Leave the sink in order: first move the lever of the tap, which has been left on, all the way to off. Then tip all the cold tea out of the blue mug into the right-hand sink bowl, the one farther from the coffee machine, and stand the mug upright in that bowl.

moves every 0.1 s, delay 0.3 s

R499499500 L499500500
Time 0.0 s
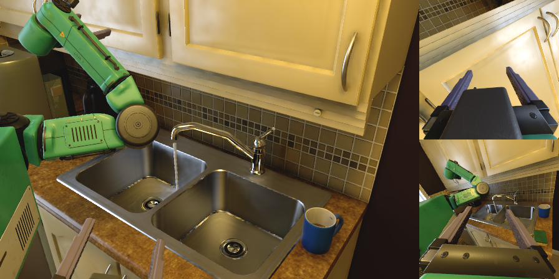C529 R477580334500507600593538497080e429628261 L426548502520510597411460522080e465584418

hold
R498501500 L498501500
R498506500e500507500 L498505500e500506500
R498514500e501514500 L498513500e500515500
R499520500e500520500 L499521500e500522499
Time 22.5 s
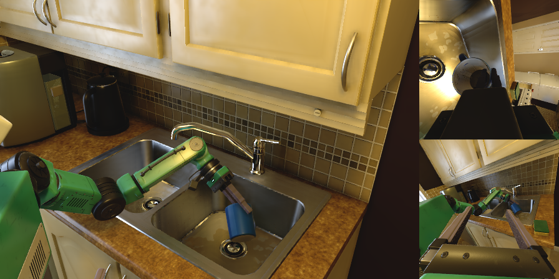C529 R477602334500507600593538497080e429651261 L532672452564559451538420452010e434648439

L493518525530503502500
L492519526530504502500
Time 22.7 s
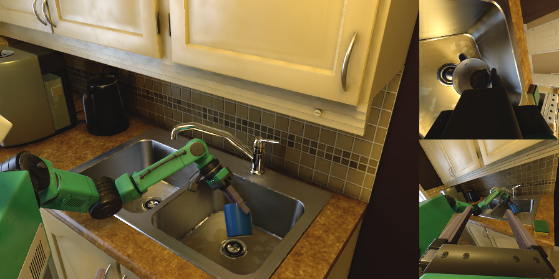C529 R477602334500507600593538497080e429651261 L531677457562571465538434435010e432648440

L492520525529505501500
L493523523527506501500
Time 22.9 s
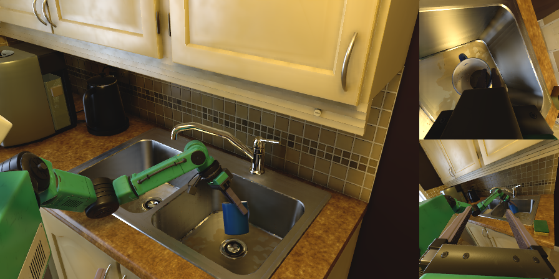C529 R477602334500507600593538497080e429651261 L530681463560578481538452421010e429649441

L493525519523505501500
L495526514515503500500
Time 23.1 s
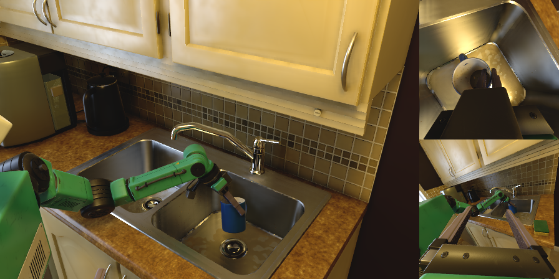C529 R477602334500507600593538497080e429651261 L529686469559581497535471411010e427650441

L496525508508502500500
L497520503
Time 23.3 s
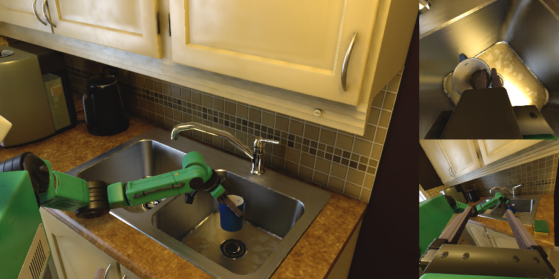C529 R477602334500507600593538497080e429651261 L528691473558581510531489406010e424651442

L498514500501500500500
L499507499
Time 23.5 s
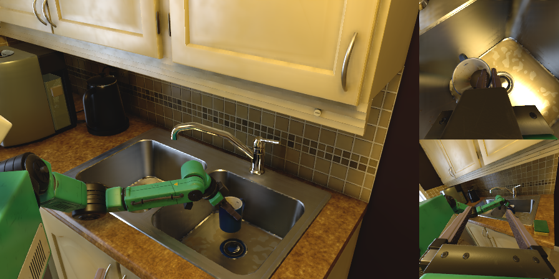C529 R477602334500507600593538497080e429651261 L527697476559579516529498404010e422652441

L499503499501499500524
hold
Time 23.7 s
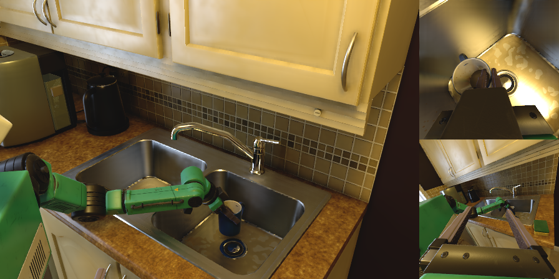C529 R477602334500507600593538497080e429651261 L527701477559579517528499404010e422653440

L499501500500500500500
hold
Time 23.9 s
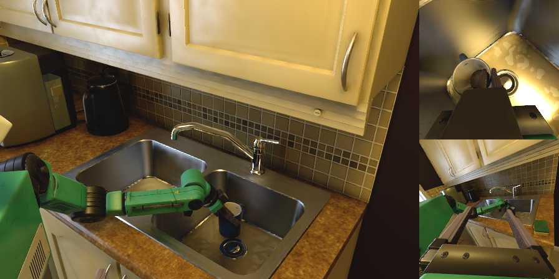C529 R477602334500507600593538497080e429651261 L527703476559579517528500404010e422653440

L499499500
L498494500
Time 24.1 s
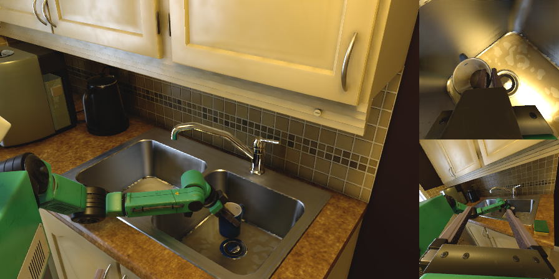C529 R477602334500507600593538497080e429651261 L527703476559579518529501404027e422653439

L498489499
L498481499
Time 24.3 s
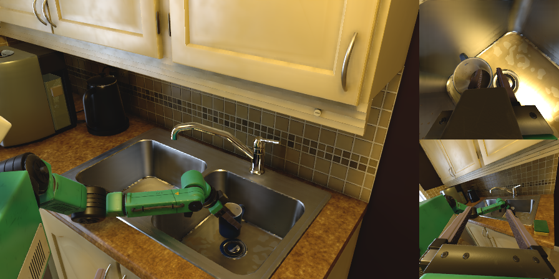C529 R477602334500507600593538497080e429651261 L527703476559579518529500404034e422653439

L498472499
L498463500
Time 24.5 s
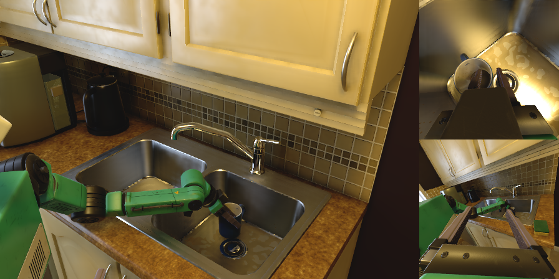C529 R477602334500507600593538497080e429651261 L527702476559579518529500404034e422653440

L499457500500500499500
L501452501
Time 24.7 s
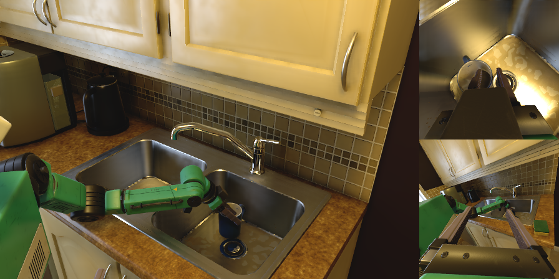C529 R477602334500507600593538498080e429651261 L526697476559579518529500404034e421653440

L502449501501500499540
L503451501501500499540
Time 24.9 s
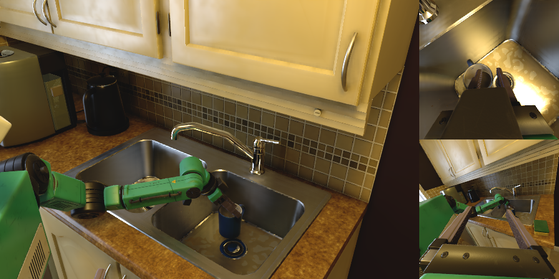C529 R477602334500507600593538498080e429651261 L526689476559579518529500404034e421652442

L502457501500500499540
L501469501500500499540
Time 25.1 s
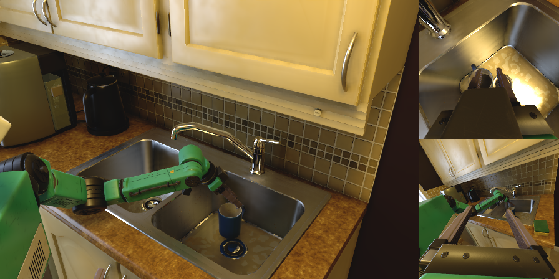C529 R477602334500507600593538498080e429651261 L527678477560578518529501404034e421650444

L500481501500500499510
L500491500
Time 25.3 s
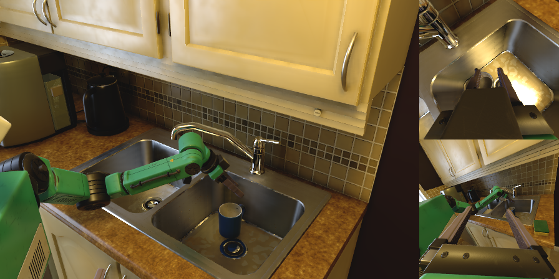C529 R477602334500507600593538497080e429651261 L527668477560577519529501404055e423647446

hold
hold
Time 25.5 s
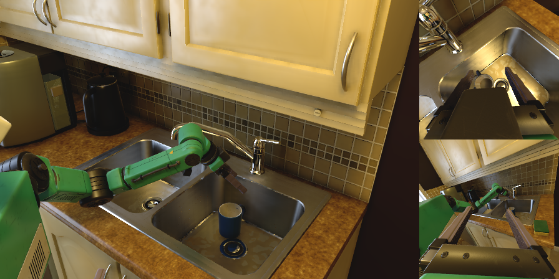C529 R477602334500507600593538497080e429651261 L528663477561577519529501404074e425645447

L499499500
hold
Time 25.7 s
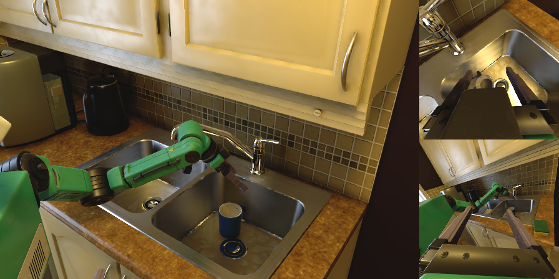C529 R477602334500507600593538497080e429651261 L528661477561577519529501404080e426644447

hold
hold
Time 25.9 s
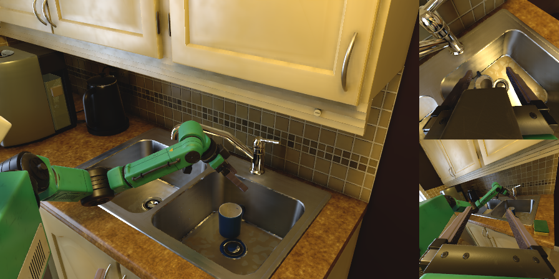C529 R477602334500507600593538497080e429651261 L528661477561577519529501404080e426644447

hold
hold
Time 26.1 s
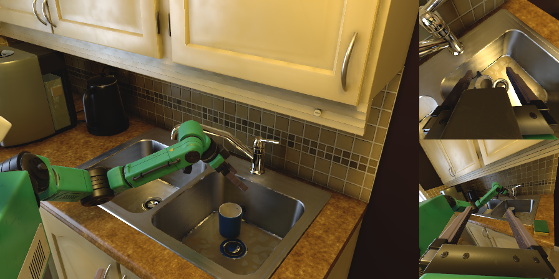C529 R477602334500507600593538497080e429651261 L528661477561577519529501404080e426644447

hold
hold
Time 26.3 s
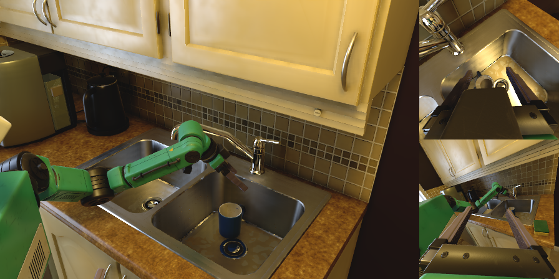C529 R477602334500507600593538497080e429651261 L528661477561577519529501404080e426644447

hold
hold
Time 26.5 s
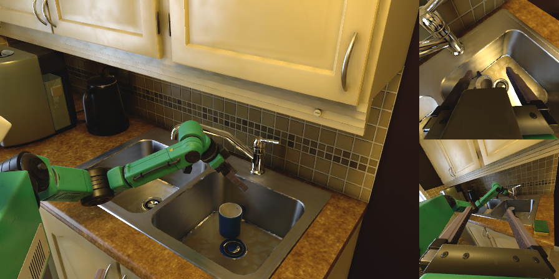C529 R477602334500507600593538497080e429651261 L528661477561577519529501404080e426644447

hold
hold
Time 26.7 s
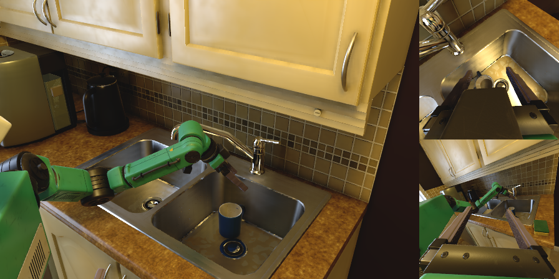C529 R477602334500507600593538497080e429651261 L528661477561577519529501404080e426644447

hold
hold
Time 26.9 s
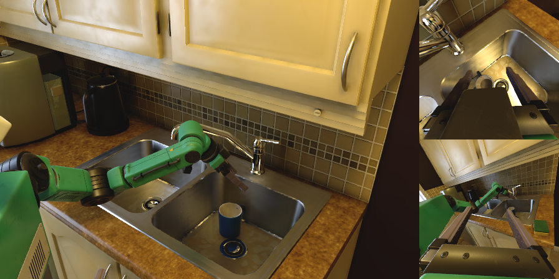C529 R477602334500507600593538497080e429651261 L528661477561577519529501404080e426644447

hold
hold
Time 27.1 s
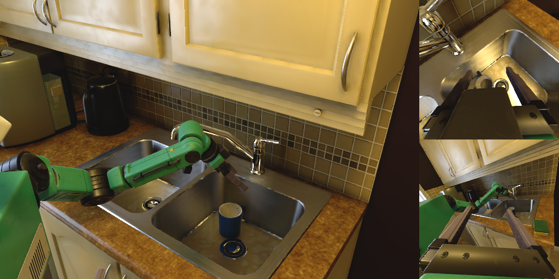C529 R477602334500507600593538497080e429651261 L528661477561577519529501404080e426644447

hold
hold
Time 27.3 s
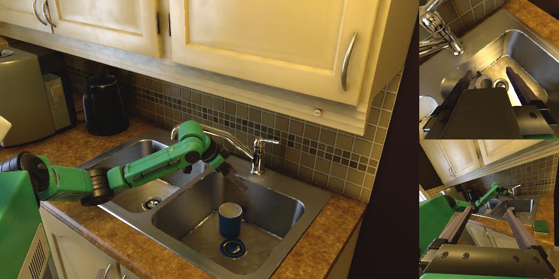C529 R477602334500507600593538497080e429651261 L528661477561577519529501404080e426644447

done
